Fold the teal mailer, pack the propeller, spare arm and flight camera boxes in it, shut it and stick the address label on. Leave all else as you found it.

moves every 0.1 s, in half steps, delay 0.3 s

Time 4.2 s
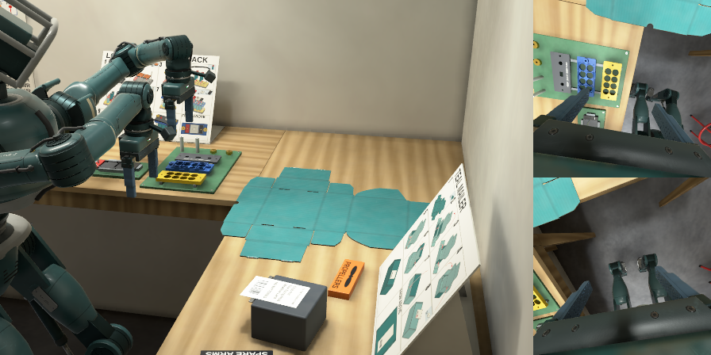C523 R430669618500600501472500404110e410624547 L444657694500600500473499404110e402624752

hold
R500496500 L500496500
R500482500e500482500 L500482500e500484500
R500466500e500466500 L500466500e500466500
R500454500e500456500 L500456500e500456500
R500448500e499454501 L500448500e501452499
R500452500e500454500 L500452500e500454500
R500456500e500456500 L500454500e500456500
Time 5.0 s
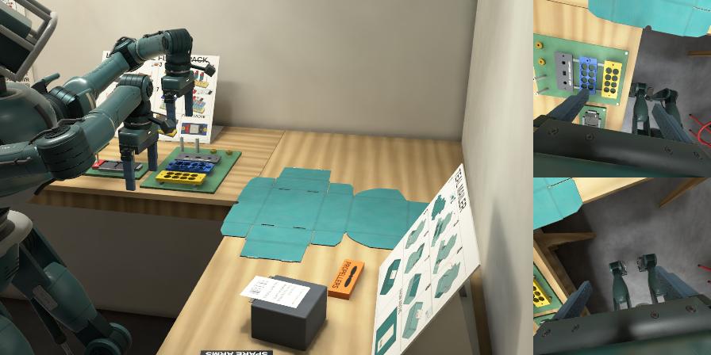C523 R430662618500600501472500404110e410618547 L444651694500600500473499404110e402618751

R500458500e500458500 L500458500e500458500
R500460500e500460500 L500460500e500460500
R500462500e500462500 L500462500e500462500
R500470500e501464499 L500470500e499464501
R500484500e501476499 L500484500e500476503
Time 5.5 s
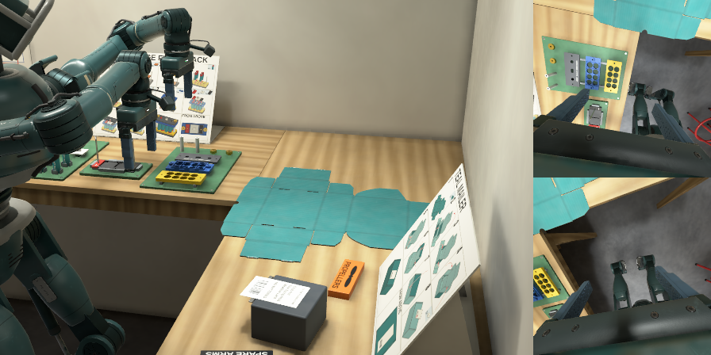C523 R430650618500600501472500404110e410606547 L444638694500600500473500404110e402606751

hold
hold
L500500500
hold
hold
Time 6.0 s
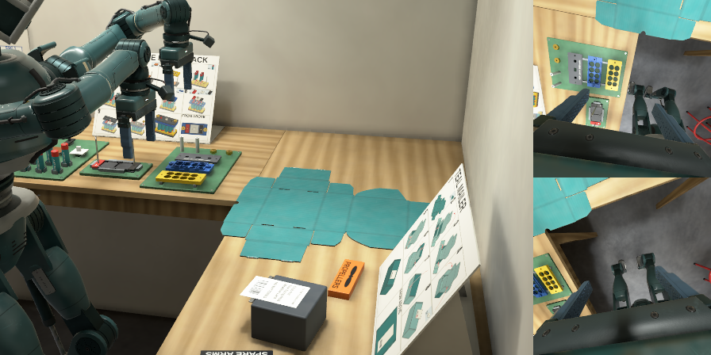C523 R430646618500600500472500404110e410601547 L444634694499600500473500404110e402601752

B504500503
B515501510
B528502519
B541502527
B550503534
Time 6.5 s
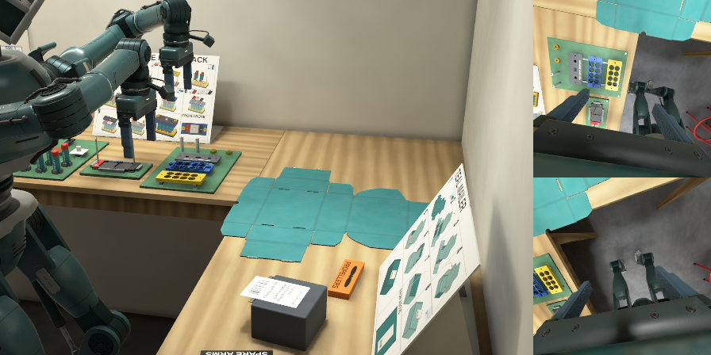C523 R432645619500600500473501404110e413601547 L445634694500600500474500404110e403601752

B557504539
B562505542
B563505543
B560504541
B556504539
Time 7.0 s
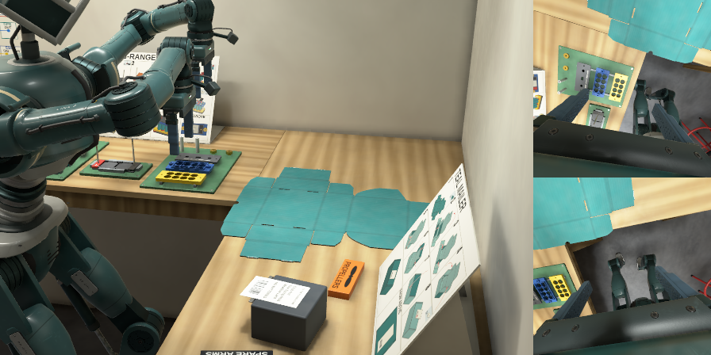C523 R461645626500600500486500401110e451601552 L464634702500600500487500401110e414601754

B548504534
B538503527
B527501518
B513500509
hold
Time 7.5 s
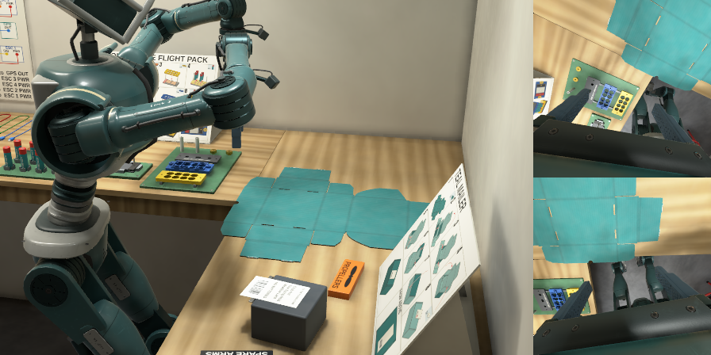C523 R489646637499600500499500400110e489601563 L482634714500600499500499400110e425601757

hold
hold
hold
hold
hold
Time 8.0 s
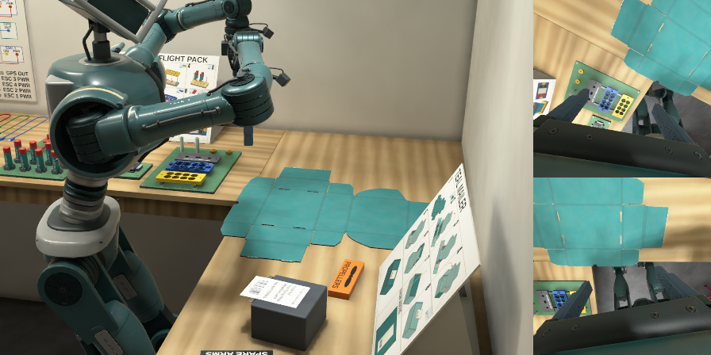C523 R492646638500600500501500400110e493601564 L483634715500600500502500400110e426601758

hold
R499500501
R496502504503502503500
R487502509505506509500
R477502516511512515500e500502497
R468502524513516520500e500502494
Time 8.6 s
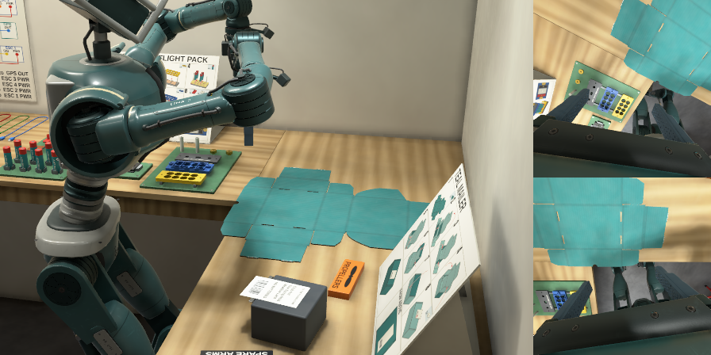C523 R492646639499600501500501400110e493601564 L483634715500600500502500400110e426601758

R462500530516520526500e502508496
R455496536518526532500e502508493
R447490543521534541500e502512490
R441480548519538548500e502512493
R441468554519542556500e502514490
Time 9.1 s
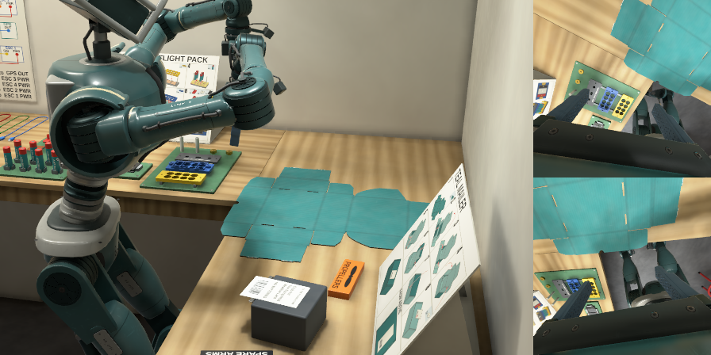C523 R481645647476595519478513403110e494602563 L483634715500600500502500400110e426601758

R444456557518550564500e502514490
R452442560514554571500e502518487
R465428562511558580500e502518487
R482416563508562588500e502522487
R504410561503564598500e501520483
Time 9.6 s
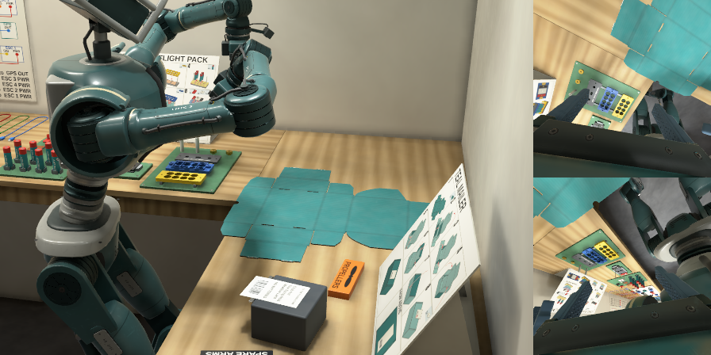C523 R468636661446570547437504423110e494606560 L483634715500600500502500400110e426601758

R530408556498564605500e501524483
R561410552497564612500e501526483
R589422543495562616500e499522482
R619440532493564620500
R641464517492562621500
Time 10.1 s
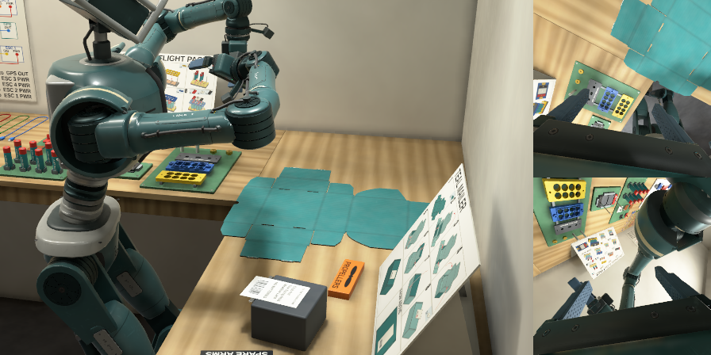C523 R472612677447515583431435468110e494611557 L483634715500600499502500400110e426601758

R654488502495562624500
R661518486496560626500
R654550470498558624500
R648580454498560624500
R628604442496562620500
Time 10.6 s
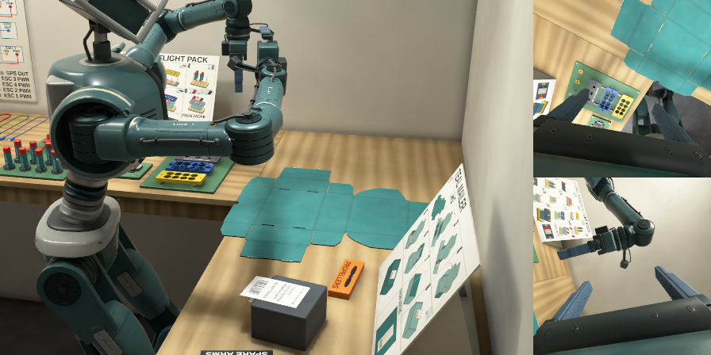C523 R510605680505490599525404489110e494617552 L483634715500600499502500400110e426601758

R612624430497564615500e495516483
R591636419495564607500e495518486
R570642408491564600500e495514486
R548644399490564593500e496514490
R527640396488564584500e496512490
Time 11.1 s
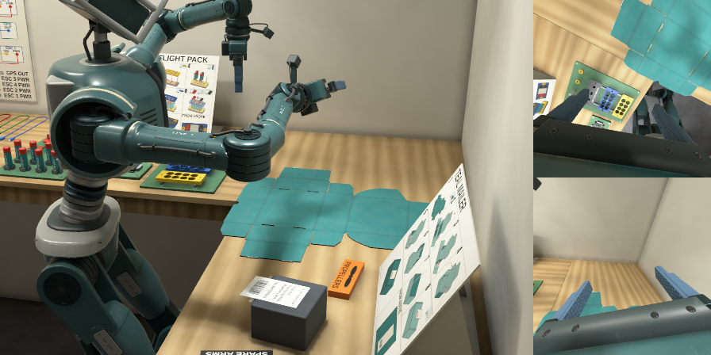C523 R543635662554528579584473453110e493624547 L483634715500600500502500400110e426601758

R509630394484564577500
R493618398481560571500
R477602404480556564500
R467586411481550559500
R462572418481546553500
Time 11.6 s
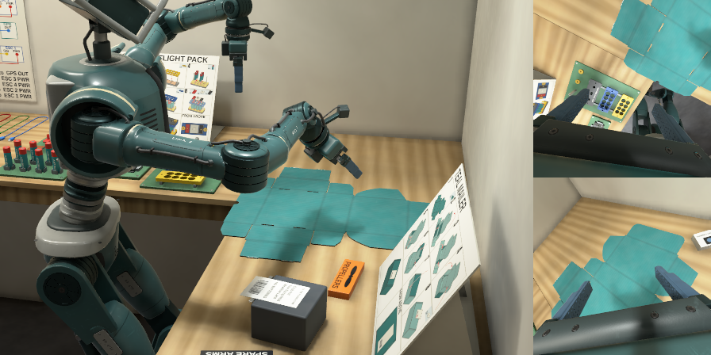C523 R549671634548578539542519411110e491628544 L483634715500600499502499400110e426601758

R462556429481540544500e499502499
R460544439483534537500
R462532450486528532500
R466526460486524526500
R476516471489518521500
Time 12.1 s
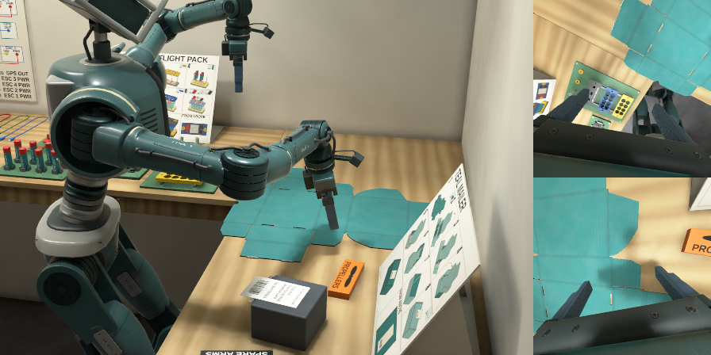C523 R538689613517598510495511401110e491630543 L483634715500600500502500400110e426601758

R482510481492512515500
R491504490495506507500
R496502496
R499500499500500500500
R500500500
